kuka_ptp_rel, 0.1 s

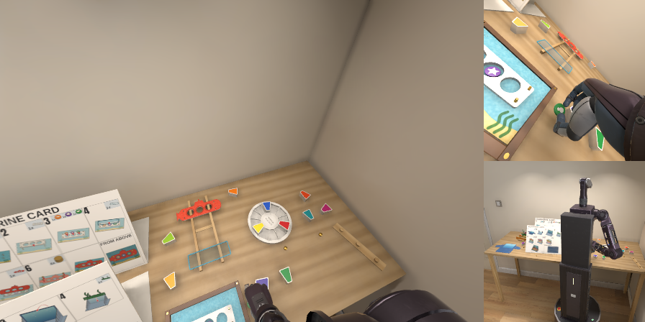R joints -30 31 -48 130 -33 -63 52, 188 -63 50, 0 -1 -100, 98 17 0, 7, tips 14 25 91, 15 52 92, 5 37 55, -8 36 48, -18 34 44. Torso joints 801. Base. Camera 128 -19 724, 69 -14 -71, -21 -98 0

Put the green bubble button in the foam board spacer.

PTP_REL {A1 1.59, A2 -2.34, A3 -2.42, A4 -1.79, A5 0.29, A6 0.24, A7 -3.00}
GRIP(0.0)
